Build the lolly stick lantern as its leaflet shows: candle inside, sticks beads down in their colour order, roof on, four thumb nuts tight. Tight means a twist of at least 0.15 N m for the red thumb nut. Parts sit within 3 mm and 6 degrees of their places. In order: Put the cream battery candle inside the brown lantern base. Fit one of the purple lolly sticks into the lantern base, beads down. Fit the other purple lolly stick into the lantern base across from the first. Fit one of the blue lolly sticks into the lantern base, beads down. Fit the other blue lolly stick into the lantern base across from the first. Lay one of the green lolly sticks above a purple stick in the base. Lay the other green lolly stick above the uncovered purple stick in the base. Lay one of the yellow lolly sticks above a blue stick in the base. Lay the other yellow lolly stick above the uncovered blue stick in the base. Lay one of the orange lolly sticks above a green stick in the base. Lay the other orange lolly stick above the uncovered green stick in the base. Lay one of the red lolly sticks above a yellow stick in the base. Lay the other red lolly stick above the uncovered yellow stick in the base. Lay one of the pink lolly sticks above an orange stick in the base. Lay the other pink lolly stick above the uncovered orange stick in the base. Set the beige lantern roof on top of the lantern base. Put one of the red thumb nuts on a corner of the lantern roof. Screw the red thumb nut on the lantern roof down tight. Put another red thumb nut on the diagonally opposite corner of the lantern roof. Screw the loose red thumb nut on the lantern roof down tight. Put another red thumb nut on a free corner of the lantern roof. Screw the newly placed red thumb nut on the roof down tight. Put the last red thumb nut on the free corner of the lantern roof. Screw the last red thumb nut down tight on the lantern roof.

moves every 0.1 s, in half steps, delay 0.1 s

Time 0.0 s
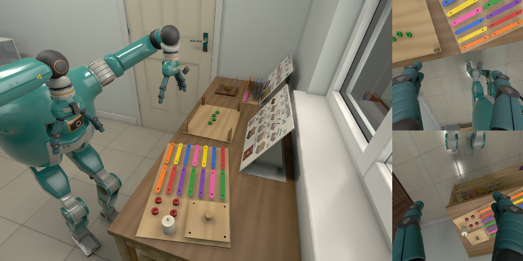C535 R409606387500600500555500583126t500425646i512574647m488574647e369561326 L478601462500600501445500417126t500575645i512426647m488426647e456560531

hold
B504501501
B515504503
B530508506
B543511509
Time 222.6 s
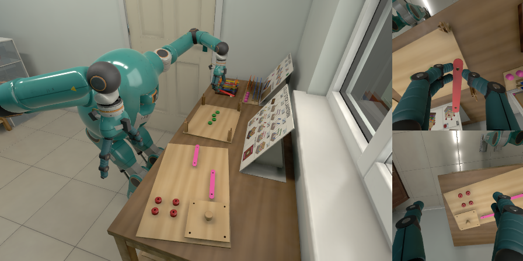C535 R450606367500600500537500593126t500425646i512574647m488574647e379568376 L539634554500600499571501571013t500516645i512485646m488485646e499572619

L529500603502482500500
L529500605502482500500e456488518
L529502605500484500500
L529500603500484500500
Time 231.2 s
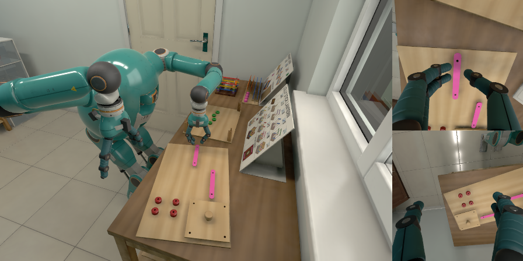C535 R450606367500600500537500593126t500425646i512574647m488574647e379568376 L506653446500600500599500490023t500520645i512481646m488481647e526595518

hold
hold
hold
L500514502
L502530502
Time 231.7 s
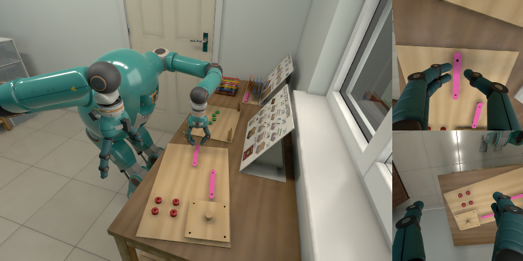C535 R450606367500600500537500593126t500425646i512574647m488574647e379568376 L506654446500600500599500490023t500520645i512481646m488481647e526596518

L500540502
L500542502500502500500t500496500i500504500m500504500
L500530500t500495500m500505500
L500514500i500504500m500505500
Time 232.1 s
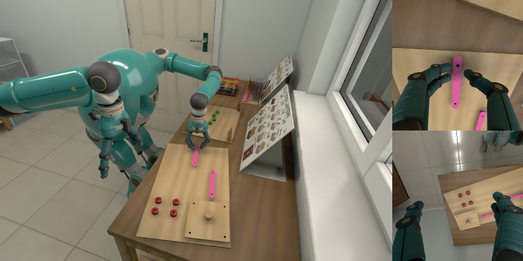C535 R450606367500600500537500593126t500425646i512574647m488574647e379568376 L506662446500600500599500489022t500520645i512481646m488481647e526600518

L502506500t500495500i500505500m500505500
Lt500499500i500501500m500501500
Lt500496498i500503499m500504498
Lt500493497i500505498m500506498
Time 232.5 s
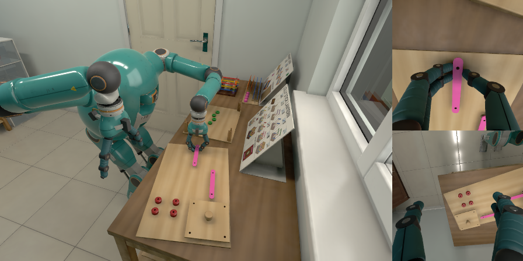C535 R450606367500600500537500593126t500425646i512574647m488574647e379568376 L506664446500600500599500489015t500516646i512484647m488484647e526601518

Lt500491496i500506497m500507497
Li500507498m500507498
L500498500t500492497
L500480500
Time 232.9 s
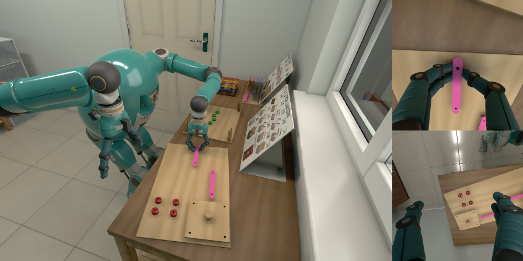C535 R450606367500600500537500593126t500425646i512574647m488574647e379568376 L506664446500600500599500489014t500515645i512485646m488485646e526601518

L500456502
L502428511
L506408522e512444521
L515404538
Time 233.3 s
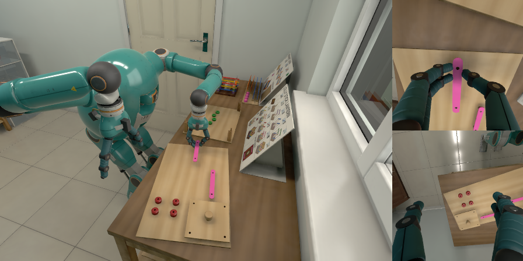C535 R450606367500600500537500593126t500425646i512574647m488574647e379568376 L507655447500600500599500489014t500515645i512485647m488485647e527596519

L522410555502502500500
L527428572
L531446583500504502500
L535468592
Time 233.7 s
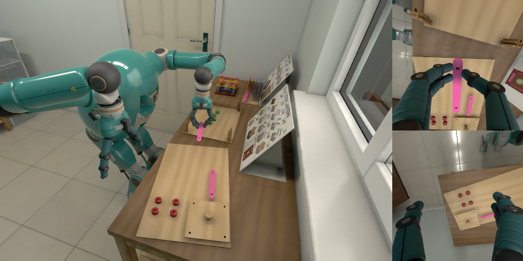C535 R450606367500600500537500593126t500425646i512574647m488574647e379568376 L511635459500600500599500488013t500515645i512485647m488485647e531585530

L538486599502504500500
L538496601
L538498601502504500500
L538500601
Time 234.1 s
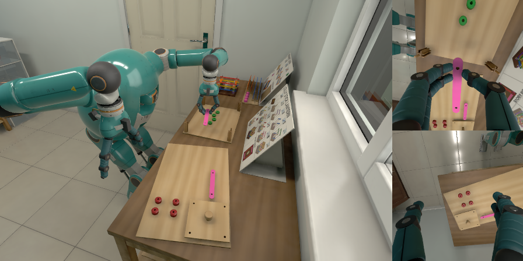C535 R450606367500600500537500593126t500425646i512574647m488574647e379568376 L519631480500600500599500485013t500515645i512485647m488485647e535584552

L538500601500504500500
L538500601e477492610
Re500498500 L540502601502502500500e468488604
L538500601502504500500e461486596
